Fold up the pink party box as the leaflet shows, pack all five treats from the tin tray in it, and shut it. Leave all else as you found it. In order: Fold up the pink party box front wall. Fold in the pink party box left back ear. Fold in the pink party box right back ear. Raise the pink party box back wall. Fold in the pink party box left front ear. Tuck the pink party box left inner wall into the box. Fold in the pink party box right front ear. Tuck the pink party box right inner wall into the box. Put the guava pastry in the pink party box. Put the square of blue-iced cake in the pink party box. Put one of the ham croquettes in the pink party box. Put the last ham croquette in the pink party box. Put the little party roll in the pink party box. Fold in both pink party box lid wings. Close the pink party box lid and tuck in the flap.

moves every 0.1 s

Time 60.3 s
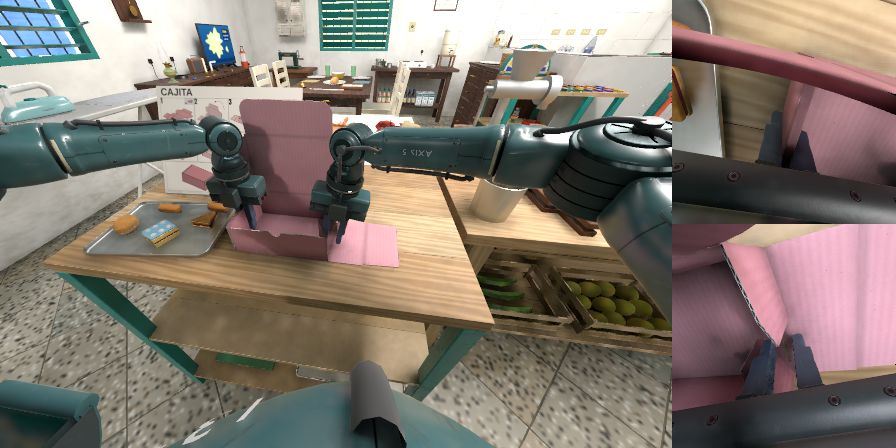C540 R501589344482598500598518488025e571527306 L448590356501600502599500487006e397526301

R545496499506500497540
R548497502502500493540e529488489
R550499505498500491540
R542506505497500491540
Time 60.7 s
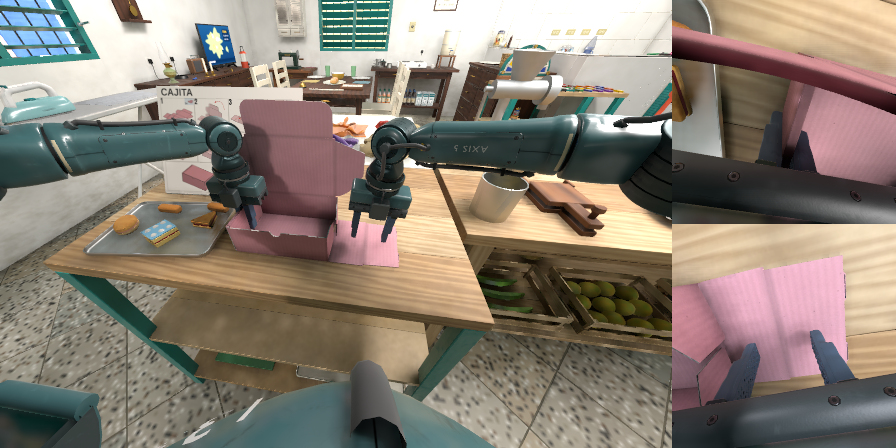C540 R522588345492600502599509488061e586522301 L448590357501600502599500487006e397526301

R531515505497501493534
R516518503
R505517502
R500511501
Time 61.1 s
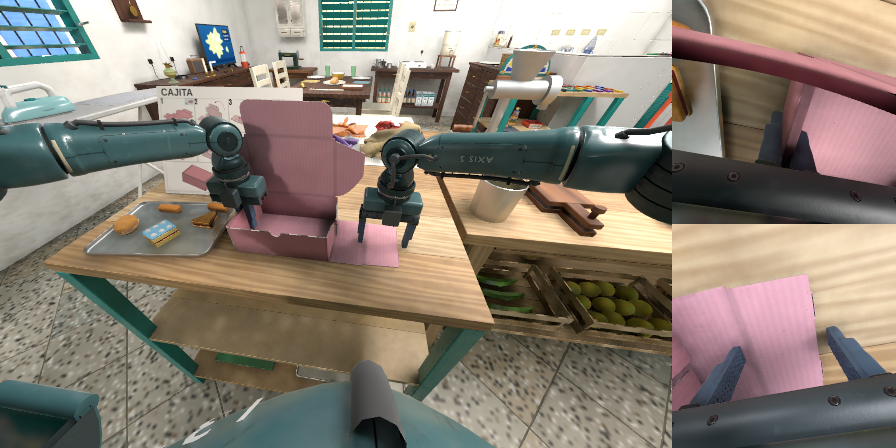C540 R528593345496600501599504487090e588525301 L449590357501600502599499487006e397526301

hold
hold
R493506502
R487504502
